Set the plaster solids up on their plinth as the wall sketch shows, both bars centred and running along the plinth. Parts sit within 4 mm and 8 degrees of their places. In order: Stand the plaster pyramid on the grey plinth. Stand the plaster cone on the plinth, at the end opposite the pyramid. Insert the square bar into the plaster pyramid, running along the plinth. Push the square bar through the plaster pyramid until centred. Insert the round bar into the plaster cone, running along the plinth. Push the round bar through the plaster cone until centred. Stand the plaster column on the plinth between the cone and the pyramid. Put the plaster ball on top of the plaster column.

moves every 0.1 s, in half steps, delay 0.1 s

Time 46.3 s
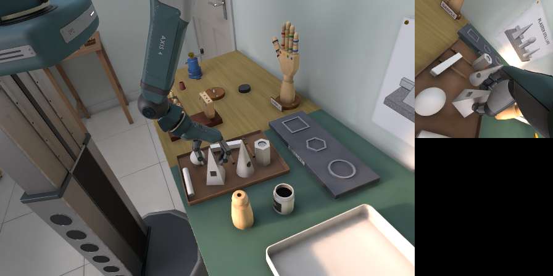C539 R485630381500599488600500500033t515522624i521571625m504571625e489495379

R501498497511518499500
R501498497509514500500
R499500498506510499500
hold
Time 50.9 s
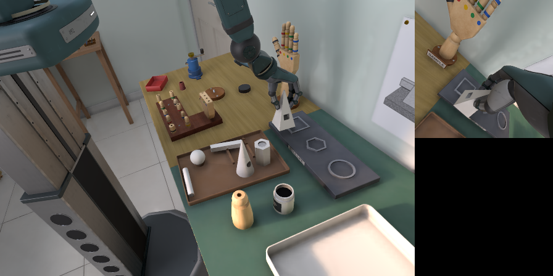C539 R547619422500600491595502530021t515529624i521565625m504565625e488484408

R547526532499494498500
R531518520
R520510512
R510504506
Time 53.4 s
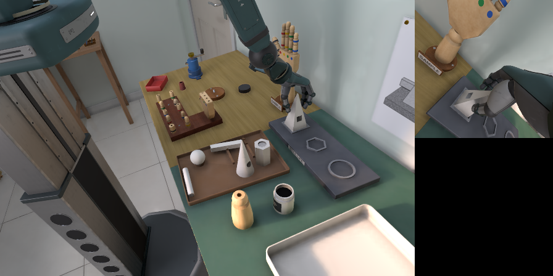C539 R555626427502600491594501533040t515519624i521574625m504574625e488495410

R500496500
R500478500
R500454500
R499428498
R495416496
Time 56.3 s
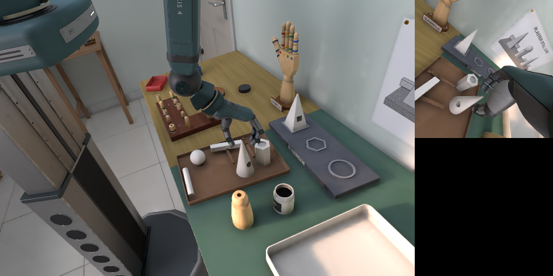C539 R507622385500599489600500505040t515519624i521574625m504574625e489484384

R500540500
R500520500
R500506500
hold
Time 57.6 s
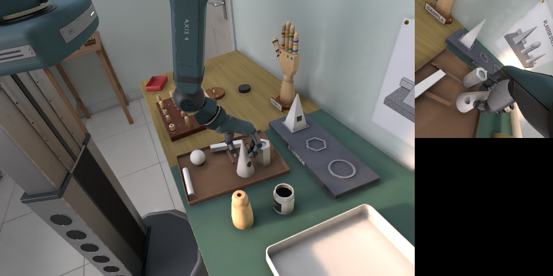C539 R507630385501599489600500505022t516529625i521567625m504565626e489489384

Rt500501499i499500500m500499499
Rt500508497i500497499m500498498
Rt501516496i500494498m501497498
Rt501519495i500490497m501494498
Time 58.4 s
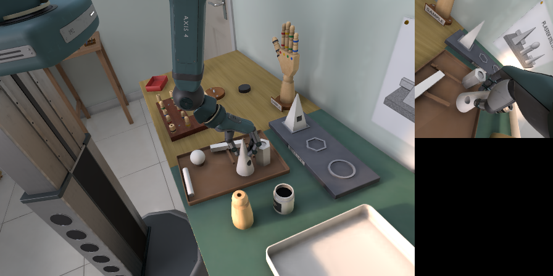C539 R507626385501599489600500505018t516531624i521565625m504564626e489485384

R500472500t501512497i499492498
R500486500t501514496i499491498m501493498
Rt501516495i500490497m501493497
hold
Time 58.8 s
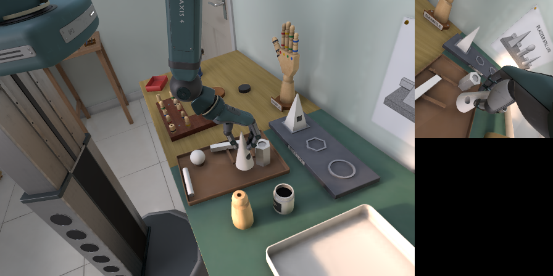C539 R507621385501599489600500505018t516531624i521565625m504563626e488481384

Rm500493497
R500488500i499491497
R500466500
R500440500
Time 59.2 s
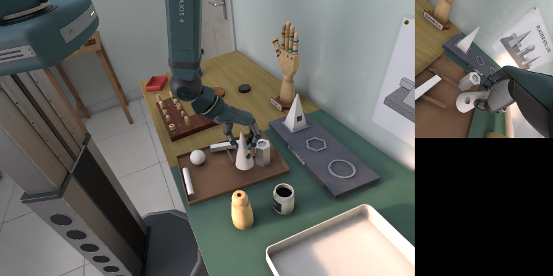C539 R507620385501599489600500505018t516531624i522564625m504563626e488478384

R500414500
R504400498
R512394496
R528410494
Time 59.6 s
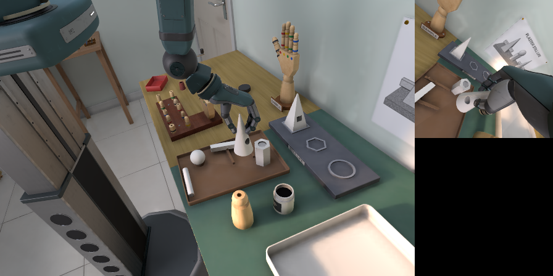C539 R508601385501599489600500505018t516531624i521564625m504563626e481458385

R552436490501502502500
R576474484
R590514481500502500500
R594542481
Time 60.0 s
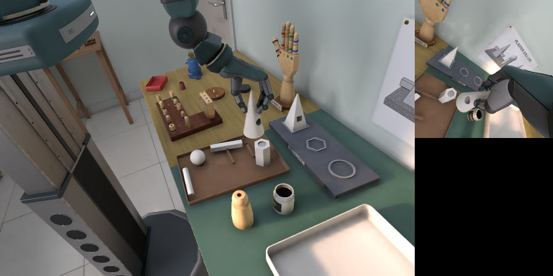C539 R520591382500599489600500504018t516531624i521564625m504563626e478452384

R594554481
R593556482499500498500
R593558482
R593558482499502498500
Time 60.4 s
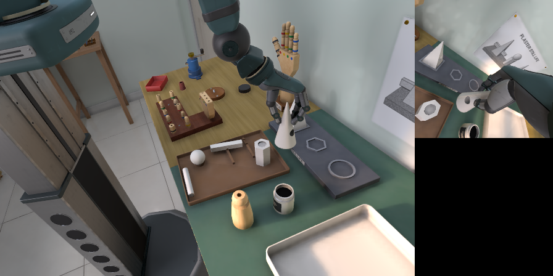C539 R540602378500599489600501503018t516531624i521564625m504563626e485468383

R590558481
R588556482
R586554483
R577548486
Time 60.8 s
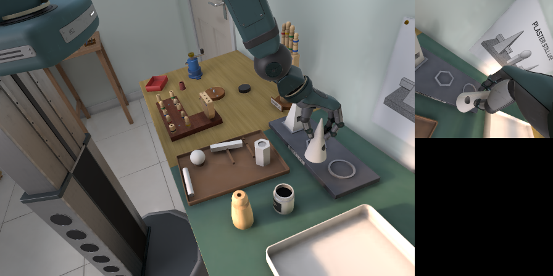C539 R560614374499599489600501502018t516531624i521564625m504563626e489487381

R560538488
R541526492
R527518495
R514510497
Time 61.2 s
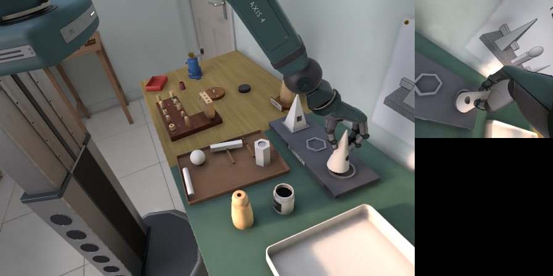C539 R571622372500599488600501502018t516531624i521564625m504563626e489500381

hold
hold
hold
R501504502
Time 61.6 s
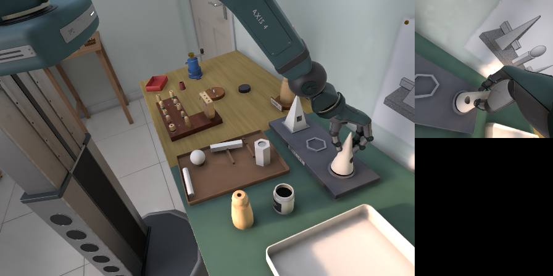C539 R572623372500599488600500502018t516531624i521564625m504563626e489501381

R502512504
R501514502
R500512500
R500506500
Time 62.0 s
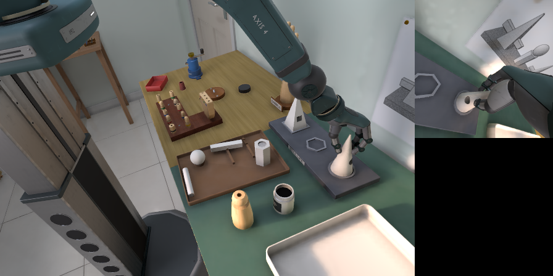C539 R573625372500599488600500502018t516531624i521564625m504563626e488504381

hold
hold
R499500498504506498500t501514496i499492498m501494498
R501498497509512500500t501511497i499494498m501495498
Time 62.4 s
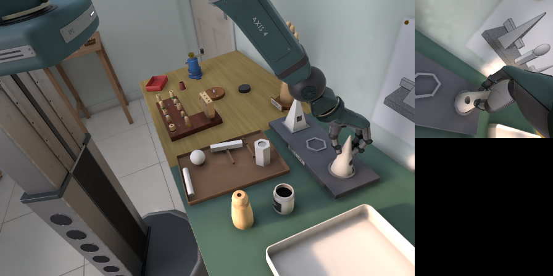C539 R573626372501599489600499501018t516531624i521564625m504563626e488505381

R501498497513520500500t500509498i500495499
R500500496517524498500t500507498i500496499m500496498
R498500496519528497500t500506498i500497499
R498500496520528496500m500497499
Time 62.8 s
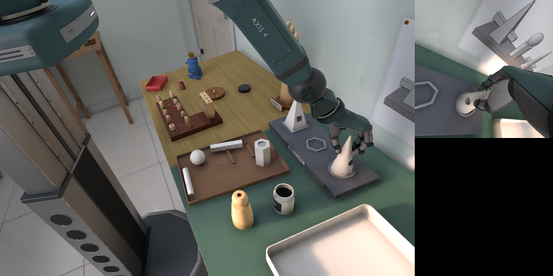C539 R573625372501600501599499484019t516530624i522565625m504563625e488505380

R500500496520530496500t500506498i499498499
R500500496520528496500t500505499
R498502496520528494500
R496502497519524492500i500498500
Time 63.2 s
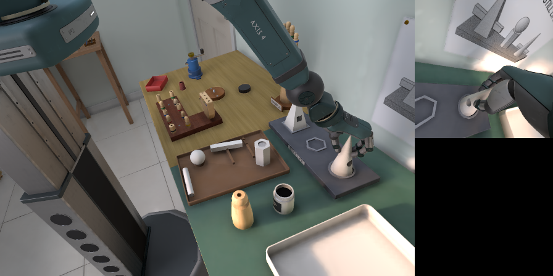C539 R573625372507599515593499463020t515529624i521565625m504564625e488504379

R496502497515520494500i500499500
R499502498510514497500t501505499
hold
R500500500502502499500m500498500
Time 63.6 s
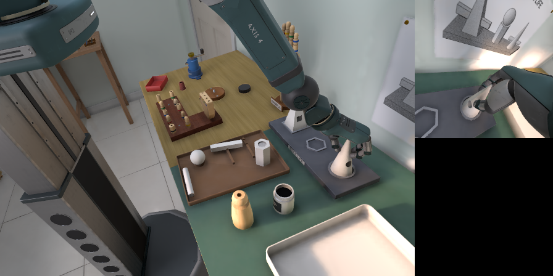C539 R573625372512597522589500454020t515529624i521565625m504564625e488504379

hold
hold
R500502500t501504499
Rt500501500i500499500m500499500
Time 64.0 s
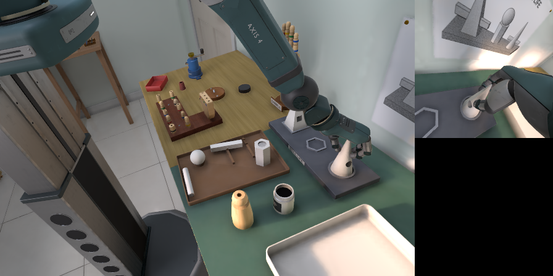C539 R573625371512597522589499454020t516529624i521565625m504564626e488504379

Rt500499500i500501500m500501500
Rt500497500i500503500m500504500
Rt500495500i500506500m500506500
Rt500491500i500509500m500510500
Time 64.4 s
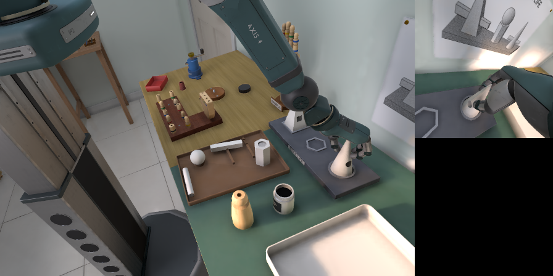C539 R573626371512597522589500453026t515526625i521568625m504567626e488505379

Rt500493500i500506500
Rm500504500
hold
hold
R500496500
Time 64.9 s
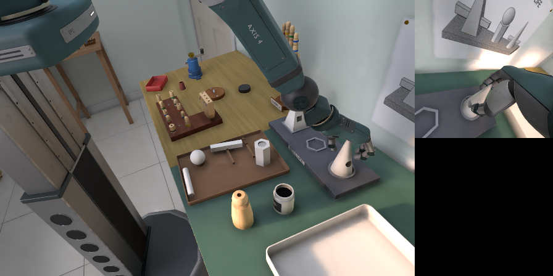C539 R573626372512597522589500453039t515519625i521574625m504574626e488505379

R500482500
R500462500
R500440500
R500432500
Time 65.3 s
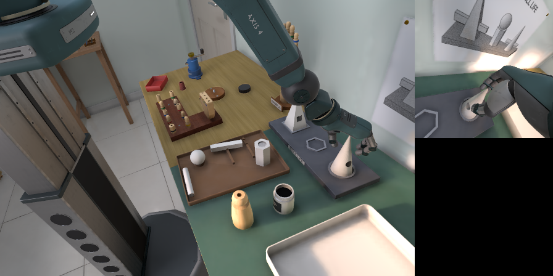C539 R573618372512597522589499453039t515519625i521574625m504574626e489497378

R501440502
R501456502
R500476500
hold
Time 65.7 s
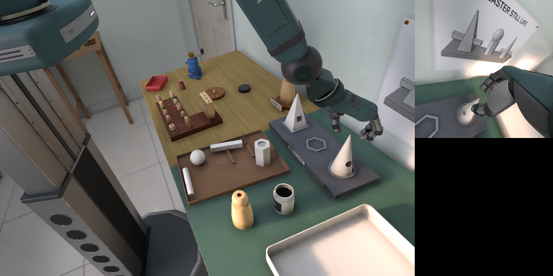C539 R573609372512597522589500453039t515519625i521574625m504574626e488487379

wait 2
Rt500499500i500502501
Rt500493501i499510502m500490495
Rt500482501i497521501m501478479
Rt500475499i495525498m502472461
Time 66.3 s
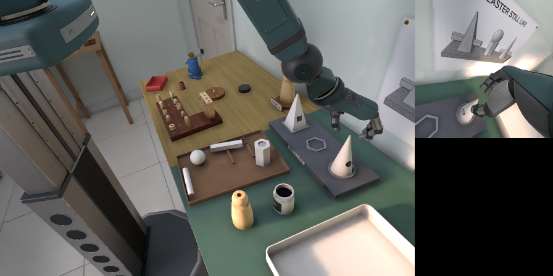C539 R573608372512597522589500454046t515512626i520585627m504562618e488487379

Rt500476497i495521496m502481457
Rm501493473
Ri499505499
Rm500500496
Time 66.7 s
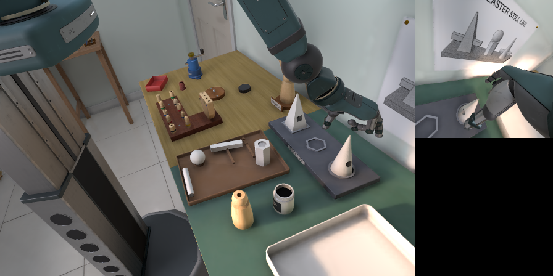C539 R573608372512597522589500453071t515489623i515606623m506544577e488487379

hold
hold
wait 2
R486492508496494500500t500517502i500490502
R470484516490486499500t500518502i500489502
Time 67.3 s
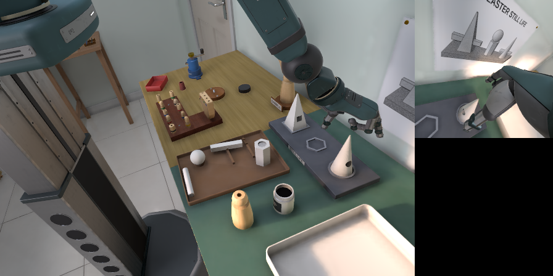C539 R572608372512597521589499455067t515491623i515603624m506544574e488486379

R452488526483478498500t500516501i500485501
R442496531480472497500t500512500i500489500
R436506537478470498500t500512500i500490500
R434516538477468499500t500514500i500489500
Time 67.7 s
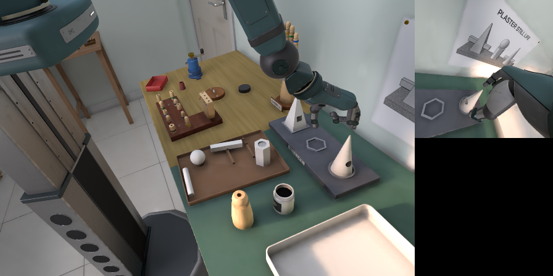C539 R560607378511599510596492473038t515511625i516586626m506544574e488478382

R433522536476468497500i500489500
R433522536478468496500t500502500i500489500
R433522536478470496500t500502500i500495500
R436524537478468496500t500500499i500497499
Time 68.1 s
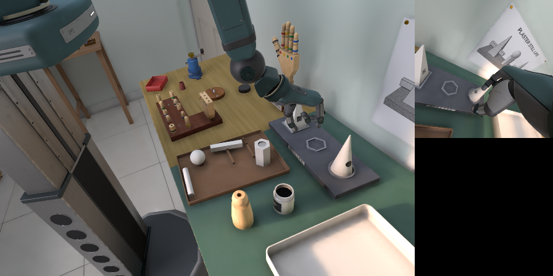C539 R546611384513599495599487498024t515519625i516574626m506544574e488478386

R436526537476468497500t500509498i500492498m500500498
R435524535478470496500t500502500i500496500m500500499
R435524535478470496500t500507499i500492499m500500498
R435524535477468494500t500497501i500503501m500500501
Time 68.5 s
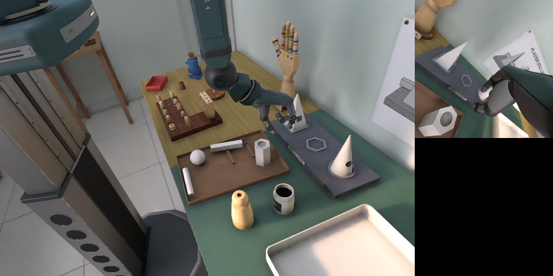C539 R532616391519596481596485523016t515524624i516568625m506544573e489481391

R435524535477468494500
R437522534477470494500
R437524531478470494500i499502500
R437524531477470492500t500499500
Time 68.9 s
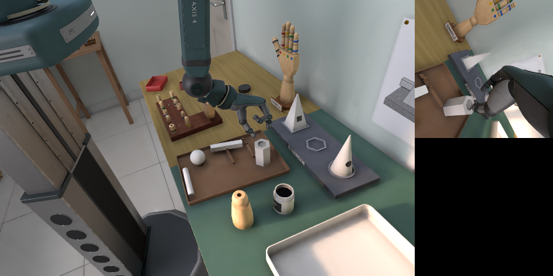C539 R519621398529591470587487547021t515522624i516572626m506544574e489487397

R437524531477470492500
R437522531478468494500
R437522531478468494500
R439522531477468492500
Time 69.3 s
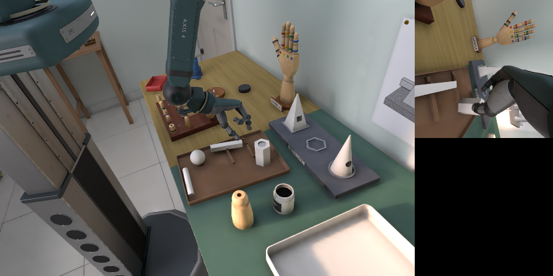C539 R506625404542583464573493567021t515522624i515572625m506544574e489497405

R441522530479470491500
R446522527482472492500
R457518521485478492500
R471510513490484494500
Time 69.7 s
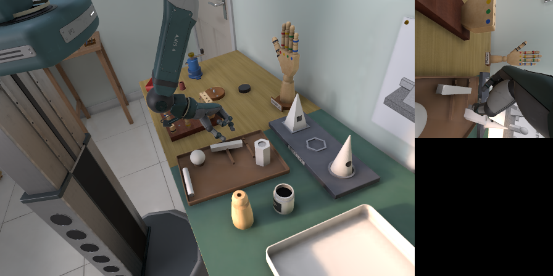C539 R495630409554575462558499581021t515522624i515572625m506544574e487506412

R485504506494492497500
R495502503
hold
hold
R501516502
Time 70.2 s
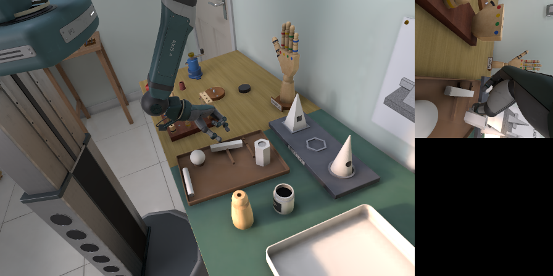C539 R494630410557573462555500584021t515521624i515572625m506544574e486508413

R503534501501500502500
R503546501
R500548500
R500542500
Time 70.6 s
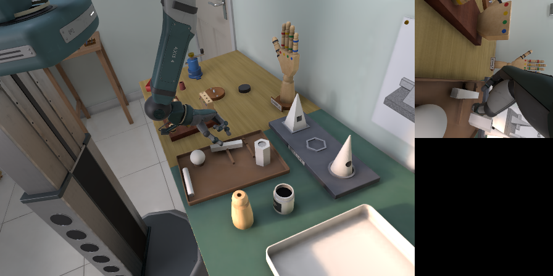C539 R494638410556574462555501584021t515521624i515572625m506544574e484516413

R500530500
R500516500
hold
hold
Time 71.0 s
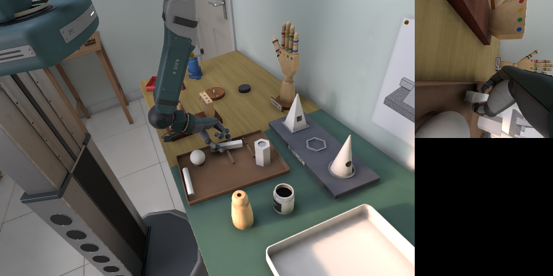C539 R494643410556574462555500584021t515521624i515572625m506544574e483519413

hold
Rt500505500i500495500
hold
Rt500505500i500495500
Rt500504500i500495500
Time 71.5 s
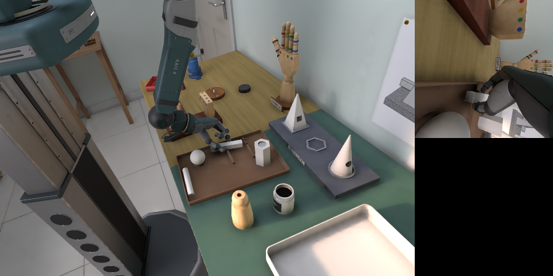C539 R494643410556574463555501584015t515525624i515568625m506544574e483519413

Rt500501500i500495500
Rt500499500i500495500
Rt500503499i500497499
Rt501508498i501494498m500500498
Rt501510498i501493498m500500497
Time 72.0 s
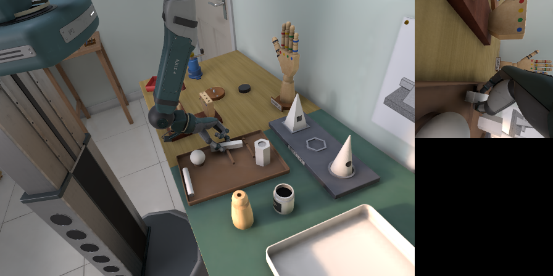C539 R494643410556574463555500584013t515526624i515565626m506544574e483519413

Ri501493498m500500497
R500490500m500500497
R500470500t501509498i501492498m500500497
R501456497t501510497i501490497m500500497
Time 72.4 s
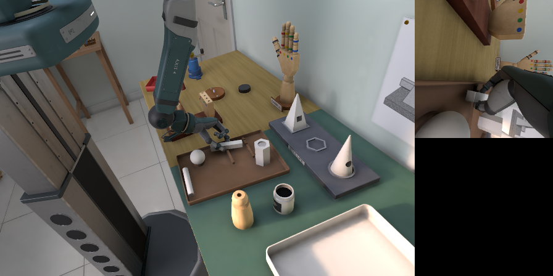C539 R494642411556574463555501584011t515528624i515564625m506544570e484517413

R498452496t501511497i501489497m500500497
R498464496m500500497
R501482497i502488497m500500497
Rm500500497
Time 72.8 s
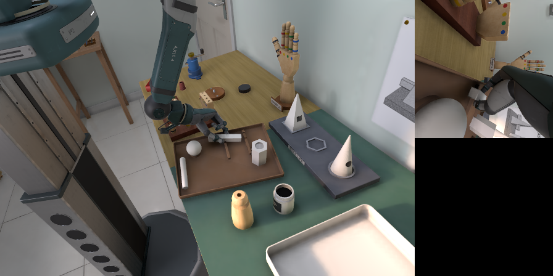C539 R494633411556574463555500584007t516531623i515563625m506544566e485511414

Rm500500497
Rm500501498
Rt499509498
Ri501489497
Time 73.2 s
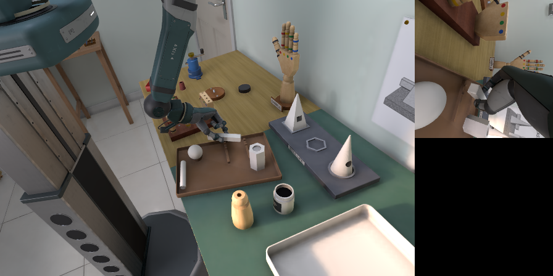C539 R494633410556574463555500584007t516531623i516562625m506545563e485511413

R508490498503504501500
R520474496506508503500
R544458492508514507500
R566448487513520511500
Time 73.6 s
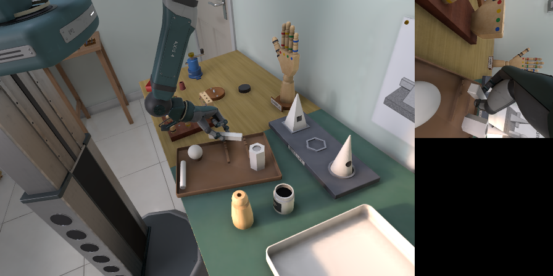C539 R497630410554576463558499581007t516531624i515562625m506545563e487503412

R585448484517526514500
R593456482518528513500
R596468480521530514500
R596482480521530514500
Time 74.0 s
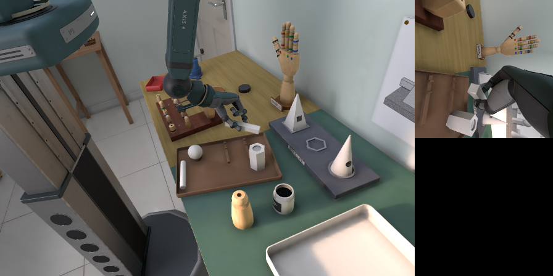C539 R514620407539585464573496569007t516531624i515562625m506545563e488486405

R599492481521530514500
R599498481520530512500
R601504480520530512500
R601506480518528513500
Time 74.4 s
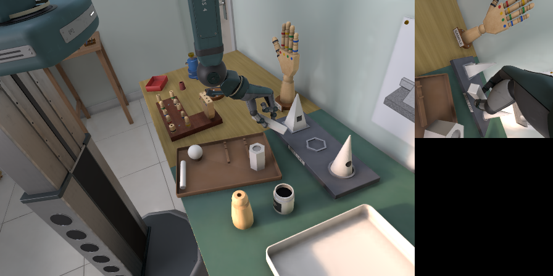C539 R535619403523593471587495550007t516531624i515562625m506545563e489484399

R600512478518528513500
R601516480520530512500
R590528481519528510500
R576540484514522509500
